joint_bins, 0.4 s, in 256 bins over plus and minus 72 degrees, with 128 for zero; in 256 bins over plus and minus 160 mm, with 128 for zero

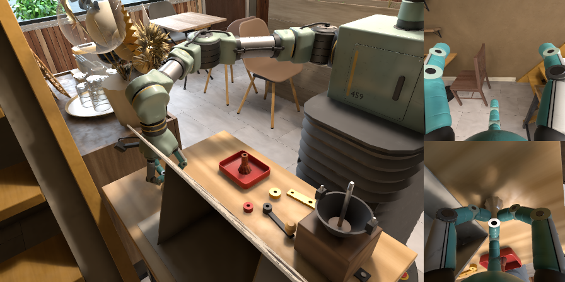R joints 96 30 -99 67 -116 104 -29, 613 -230 41, 0 0 -100, -84 -54 0, 12, tips 0 -14 132, 12 6 132, -12 7 132. L joints -17 71 72 135 -140 82 -55, 399 508 381, 99 14 -7, 15 -89 43, 142, tips 0 82 147, 71 -41 147, -71 -41 147. Torso joints 243. Base. Camera 802 324 540, -43 -70 -57, -82 56 -7

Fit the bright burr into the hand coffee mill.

140 128 126 127 131 139 125 0 128 128 128 128 128 128 129 128 128 128 128 128 128 128 128 128 255 128 128 128 128 128 128 128 128 128 128 128 128 128
